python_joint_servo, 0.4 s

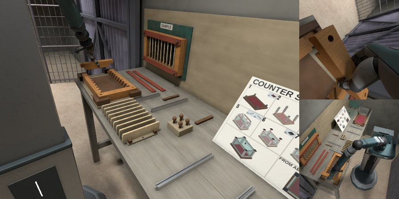R joints 47 65 84 -4 -50, 488 -484 97, -24 -42 -88, 97 -14 -20, 35, tips 16 22 124, 21 72 125, 4 72 125. Torso joints 870. Base. Camera -667 -76 482, 69 -53 -49, -59 -80 3
arm.servo_j([0.823, 1.142, 1.462, -0.075, -0.874])
arm.gripper.move(0.035)
arm.move_thumb(0.016, 0.022, 0.124)
arm.move_index(0.021, 0.072, 0.125)
arm.move_middle(0.004, 0.072, 0.125)
torso.move(0.870)
base.move(0.000, 0.000, 0.000)

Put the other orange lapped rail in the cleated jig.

arm.servo_j([0.822, 1.140, 1.465, -0.076, -0.874])
arm.gripper.move(0.020)
arm.move_thumb(0.017, 0.052, 0.115)
arm.move_index(0.021, 0.051, 0.119)
arm.move_middle(0.005, 0.059, 0.121)
base.move(0.007, 0.000, -0.001)
